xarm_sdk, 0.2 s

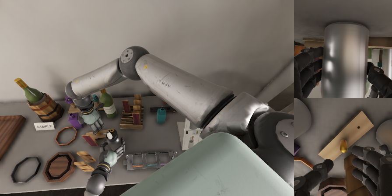R 567 55 119, -6 11 -99, -88 -48 0, 32, tips 0 -26 145, 23 23 146, 0 24 147, -23 23 147. L 448 -17 66, 73 -56 -40, 61 79 1, 67, tips 0 45 145, 23 -39 146, 0 -39 146, -23 -37 146. Base. Head -30 50. Camera 122 -37 788, 55 -32 -77, -50 -87 0
right.set_servo_cartesian([567.4, 55.5, 118.6, 179.8, 7.3, -61.1])
right.set_gripper_position(215)
right.move_thumb(0.0, -25.8, 144.8)
right.move_index(23.0, 22.9, 146.2)
right.move_middle(0.0, 23.7, 146.7)
right.move_ring(-23.0, 22.9, 146.6)
left.set_servo_cartesian([447.9, -17.2, 65.9, 179.1, 66.5, 141.7])
left.set_gripper_position(450)
left.move_thumb(0.0, 45.0, 145.0)
left.move_index(23.0, -38.7, 146.5)
left.move_middle(0.0, -39.5, 146.4)
left.move_ring(-23.0, -37.2, 146.5)
base.move(0.0, 0.0, 0.0)
head.move(-30.0, 50.0)

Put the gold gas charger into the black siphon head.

right.set_servo_cartesian([567.5, 55.2, 118.3, 179.7, 7.3, -61.1])
right.set_gripper_position(212)
right.move_thumb(0.0, -26.2, 145.1)
right.move_index(23.0, 22.3, 145.8)
right.move_middle(0.0, 23.6, 146.7)
right.move_ring(-23.0, 23.2, 146.4)
left.set_servo_cartesian([447.4, -17.2, 65.2, 178.7, 66.6, 141.3])
left.set_gripper_position(350)
left.move_thumb(0.0, 13.8, 139.7)
left.move_index(23.0, -21.2, 143.4)
left.move_middle(0.0, -22.2, 144.1)
left.move_ring(-23.0, -21.9, 143.8)
base.move(0.0, -0.1, 0.0)
